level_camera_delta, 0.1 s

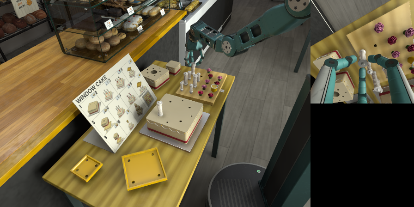R 174 696 1165, 0 100 -1, 11 -1 -99, 33, tips 0 -25 152, 22 13 152, -21 12 152. Base. Camera 782, -5 65 76, 100 7 0

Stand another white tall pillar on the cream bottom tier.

R499514499501500500500t500500500i500500500m500500500
